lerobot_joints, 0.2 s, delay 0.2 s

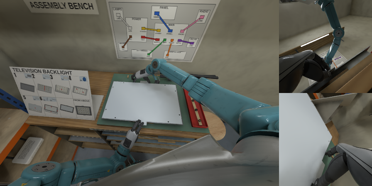R joints 52 26 -46 55 69 -49 -61, 626 -224 55, 27 -14 -95, 46 89 0, 96, tips 15 -14 122, 21 101 126, 4 107 125. L joints 37 8 -118 68 -101 -76 145, 322 -109 53, 63 -73 -26, -17 20 -96, 0, tips 15 -41 124, 22 -52 125, 4 -53 124. Torso joints 384. Base. Head -20 52. Camera 115 -26 613, 58 -21 -79, -34 -94 0
{"right_j1.pos": 52.4, "right_j2.pos": 25.7, "right_j3.pos": -46.1, "right_j4.pos": 54.6, "right_j5.pos": 69.0, "right_j6.pos": -48.8, "right_j7.pos": -61.3, "right_grip.pos": 100, "right_thumb_x.pos": 14.9, "right_thumb_y.pos": -13.7, "right_thumb_z.pos": 122.5, "right_index_x.pos": 20.7, "right_index_y.pos": 101.2, "right_index_z.pos": 125.6, "right_middle_x.pos": 4.0, "right_middle_y.pos": 106.5, "right_middle_z.pos": 125.4, "left_j1.pos": 37.1, "left_j2.pos": 8.5, "left_j3.pos": -117.6, "left_j4.pos": 67.5, "left_j5.pos": -101.3, "left_j6.pos": -76.4, "left_j7.pos": 145.0, "left_grip.pos": 0, "left_thumb_x.pos": 15.3, "left_thumb_y.pos": -41.2, "left_thumb_z.pos": 123.9, "left_index_x.pos": 22.2, "left_index_y.pos": -52.3, "left_index_z.pos": 124.6, "left_middle_x.pos": 3.8, "left_middle_y.pos": -53.3, "left_middle_z.pos": 124.1, "t1.pos": 383.7, "forward.pos": 0.0, "left.pos": 0.0, "turn_left.pos": 0.0, "pan.pos": -19.9, "tilt.pos": 51.9}

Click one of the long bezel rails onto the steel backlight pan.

{"right_j1.pos": 53.7, "right_j2.pos": 31.0, "right_j3.pos": -45.3, "right_j4.pos": 65.0, "right_j5.pos": 67.0, "right_j6.pos": -54.5, "right_j7.pos": -53.0, "right_grip.pos": 92, "right_thumb_x.pos": 15.2, "right_thumb_y.pos": -11.6, "right_thumb_z.pos": 122.9, "right_index_x.pos": 20.7, "right_index_y.pos": 91.9, "right_index_z.pos": 125.0, "right_middle_x.pos": 4.0, "right_middle_y.pos": 89.1, "right_middle_z.pos": 125.4, "left_j1.pos": 37.0, "left_j2.pos": 8.3, "left_j3.pos": -117.6, "left_j4.pos": 67.1, "left_j5.pos": -101.3, "left_j6.pos": -76.5, "left_j7.pos": 145.2, "left_grip.pos": 0, "left_thumb_x.pos": 14.3, "left_thumb_y.pos": -40.1, "left_thumb_z.pos": 123.9, "left_index_x.pos": 20.8, "left_index_y.pos": -53.8, "left_index_z.pos": 124.8, "left_middle_x.pos": 3.6, "left_middle_y.pos": -56.2, "left_middle_z.pos": 124.6, "t1.pos": 383.7, "forward.pos": -0.1, "left.pos": 0.1, "turn_left.pos": 0.0, "pan.pos": -19.8, "tilt.pos": 51.9}
